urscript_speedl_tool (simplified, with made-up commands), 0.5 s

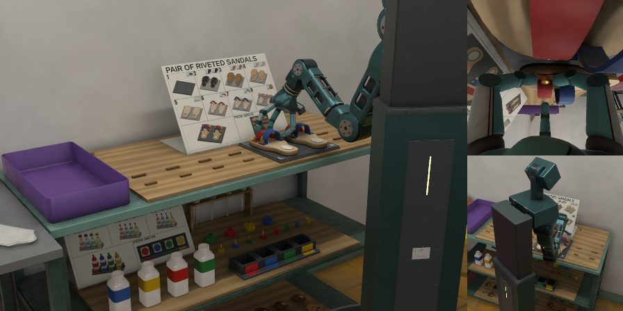R 117 586 1939, -41 86 -32, 20 -25 -95, 55, tips 0 -24 141, 19 11 140, -54 31 151. Base. Camera 636, 0 32 95, 100 1 0

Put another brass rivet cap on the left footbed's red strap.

speedl(in_tool([-0.026, 0.015, -0.052, 0.00, 0.00, 0.00]), a=5)
rq_move(70)
set_thumb([0.000, -0.082, 0.006])
set_index([0.049, 0.029, 0.013])
set_middle([-0.020, 0.011, 0.004])
set_base([0.000, 0.000, 0.000])
